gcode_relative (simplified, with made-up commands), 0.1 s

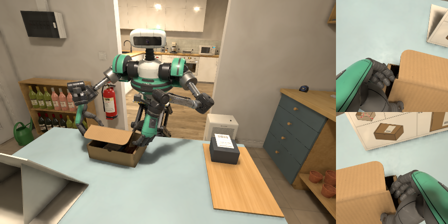R 555 -109 931, -19 70 -69, 69 -40 -60, 41, tips 15 19 125, 20 75 125, 4 74 125, -13 75 122, -27 77 109. L 561 90 932, -21 -70 -69, -71 -37 59, 41, tips 16 -19 124, 21 -75 125, 4 -75 126, -12 -75 122, -27 -77 109. Base. Camera 1113 345 1341, -89 -17 -43, -21 98 4

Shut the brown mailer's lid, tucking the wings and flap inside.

T1 G91 G1 X0.0 Y0.0 Z0.0 A0.0 B0.0 C0.0 S25.5
T2 G91 G1 X2.2 Y5.3 Z10.5 A1.7 B-1.9 C-2.0 S64.1
T2 M100 (thumb) -0.1 7.3 -0.8
T2 M100 (index) 0.0 -7.1 -0.9
T2 M100 (middle) 0.0 -4.7 -1.0
T2 M100 (ring) 0.8 -5.6 0.0
T2 M100 (little) 0.0 -5.6 0.0
